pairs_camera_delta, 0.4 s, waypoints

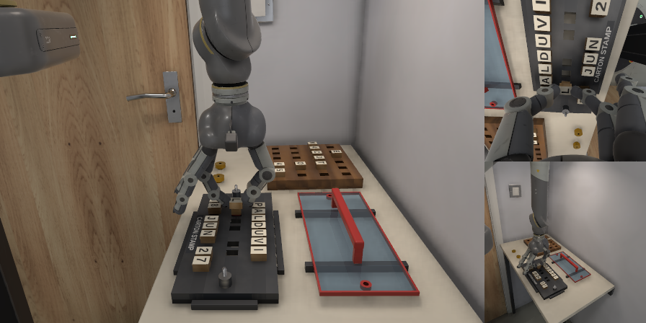R -11 62 659, 4 92 40, -100 2 5, 18, tips 0 -22 175, 30 99 175, 0 20 177, -30 108 170. Camera 354, -4 -93 -36

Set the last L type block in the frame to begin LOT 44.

position x=+0 y=+5 z=+2 grip=-14 thumb thumb_x=+0 thumb_y=+14 thumb_z=-5 index index_x=+0 index_y=+0 index_z=+0 middle middle_x=+0 middle_y=-22 middle_z=-9 ring ring_x=+0 ring_y=+0 ring_z=+0
